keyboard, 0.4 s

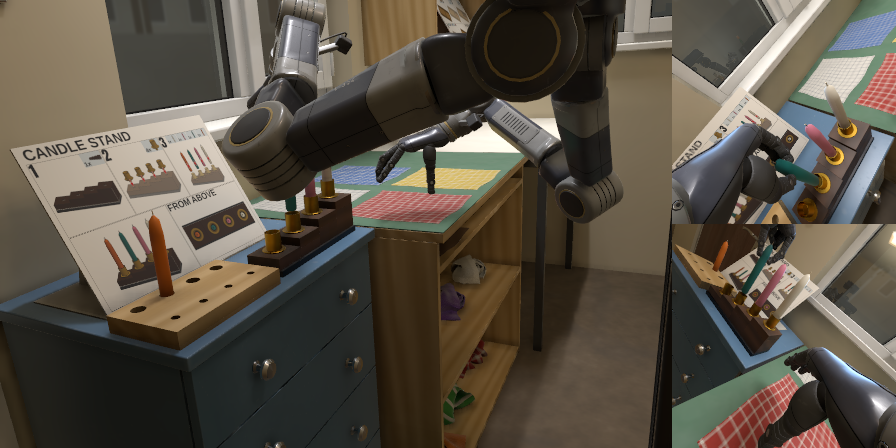R 135 279 1207, -31 95 0, -95 -31 1, 96, tips 15 -12 123, 21 106 124, 4 106 125, -13 107 122, -28 104 102. L -105 148 1010, 0 100 1, 59 0 -80, 12, tips 15 -31 124, 24 -60 126, 6 -58 125, -10 -43 56, -22 -42 50. Base. Camera 1121, -2 29 96, 100 8 0

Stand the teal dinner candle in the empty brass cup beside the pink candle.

L> f5 x12
